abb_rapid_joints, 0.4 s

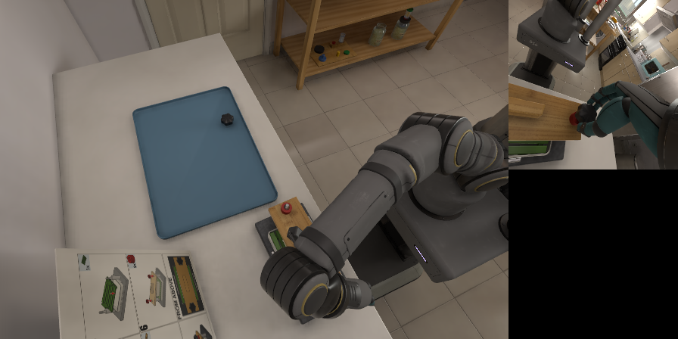R joints 15 49 46 56 -3 109 -126, 468 111 138, 0 1 -100, -88 47 1, 34, tips 13 15 105, 20 63 106, 5 61 106. Torso joints 505. Base. Camera 631 92 674, -20 -45 -87, -92 38 1
MoveAbsJ [14.7,49.1,46.0,56.1,-3.2,109.1,-125.7], vmax, fine, tool0;
g_MoveTo 34.5;
Set_thumb [12.9,14.8,104.8];
Set_index [20.1,62.5,105.7];
Set_middle [4.8,61.3,105.5];
Set_torso [505.1];
Set_base [0.0,0.0,0.0];

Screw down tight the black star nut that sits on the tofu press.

MoveAbsJ [19.2,45.4,45.7,62.4,1.8,101.8,-118.2], vmax, fine, tool0;
g_MoveTo 17.0;
Set_thumb [13.0,29.8,101.7];
Set_index [19.0,51.3,103.4];
Set_middle [4.7,52.6,103.2];
